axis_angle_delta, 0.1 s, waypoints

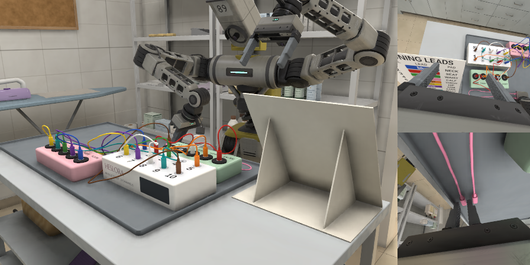R 340 -136 33, -9 -57 -82, 99 -15 -1, 17. L 503 283 339, 60 -16 -79, -25 -97 0, 110. Base. Camera 1294 659 388, -78 -57 -26, -58 81 -2

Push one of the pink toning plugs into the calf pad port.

right position: -0.1 0.0 -0.8; rotation: 0.98 -0.20 -0.07 0.9
left position: 0.0 0.0 0.0; rotation: 0.65 0.15 -0.75 0.3
base: 0.0 0.0 0.0
